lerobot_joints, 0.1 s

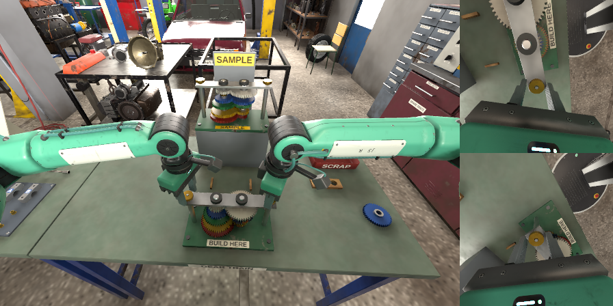R joints 92 41 -91 129 -89 89 -152, 424 -125 168, 1 0 -100, -87 49 -1, 40. L joints 85 37 -83 125 89 -95 151, 443 105 168, 0 -1 -100, -90 45 -1, 40. Torso joints 659. Base. Camera 139 -3 606, 73 -2 -68, -3 -100 0
{"right_j1.pos": 92.5, "right_j2.pos": 40.7, "right_j3.pos": -91.1, "right_j4.pos": 129.0, "right_j5.pos": -89.0, "right_j6.pos": 89.0, "right_j7.pos": -152.2, "right_grip.pos": 36, "left_j1.pos": 85.2, "left_j2.pos": 36.7, "left_j3.pos": -83.3, "left_j4.pos": 124.6, "left_j5.pos": 88.6, "left_j6.pos": -95.0, "left_j7.pos": 151.1, "left_grip.pos": 36, "t1.pos": 659.4, "forward.pos": 0.0, "left.pos": 0.0, "turn_left.pos": 0.0}

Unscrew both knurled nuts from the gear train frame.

{"right_j1.pos": 93.3, "right_j2.pos": 40.4, "right_j3.pos": -92.6, "right_j4.pos": 128.9, "right_j5.pos": -89.0, "right_j6.pos": 88.1, "right_j7.pos": -124.9, "right_grip.pos": 36, "left_j1.pos": 84.9, "left_j2.pos": 36.5, "left_j3.pos": -83.5, "left_j4.pos": 124.4, "left_j5.pos": 88.3, "left_j6.pos": -95.3, "left_j7.pos": 124.0, "left_grip.pos": 36, "t1.pos": 662.6, "forward.pos": 0.0, "left.pos": 0.0, "turn_left.pos": 0.0}
